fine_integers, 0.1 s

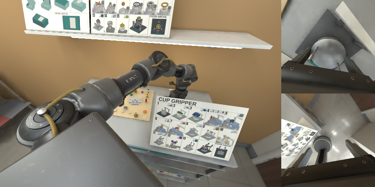R 529 -288 376, 0 0 -100, 0 -100 0, 110. L 668 220 45, 0 0 -100, 88 -47 0, 101. Base. Head 44 44. Camera 110 57 642, 52 49 -70, 69 -73 0
52866,-28834,37575,31412,-8,-19,11000,66792,22042,4491,-26929,-16151,-41,10112,0,0,0,7595,7691

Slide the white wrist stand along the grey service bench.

52837,-28862,37582,31414,-9,-13,11000,65284,22784,4466,-26921,-16175,-8,9109,27,0,-17,7591,7690
